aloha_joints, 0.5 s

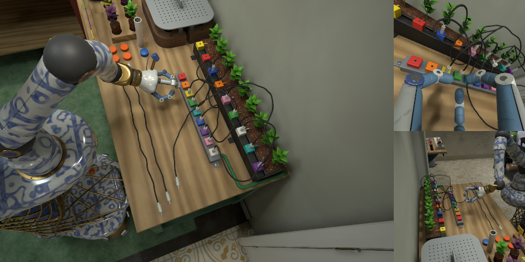R joints 8 40 42 132 49 -69 54, 570 114 127, 87 -19 -45, -19 -98 6, 26, tips 0 -21 133, 18 10 133, -18 11 132. Torso joints 505. Base. Camera 379 -404 929, 23 36 -90, 93 -35 9
[0.142, 0.692, 0.735, 2.307, 0.851, -1.210, 0.951, 0.18, 0.000, -0.021, 0.133, 0.018, 0.010, 0.133, -0.018, 0.011, 0.132, 0.505, 0.000, 0.000, 0.000]

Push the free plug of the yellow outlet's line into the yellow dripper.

[0.481, 0.275, 0.453, 2.295, 0.848, -0.056, 0.250, 0.18, 0.000, -0.021, 0.133, 0.018, 0.011, 0.132, -0.018, 0.011, 0.132, 0.505, 0.000, 0.000, 0.000]
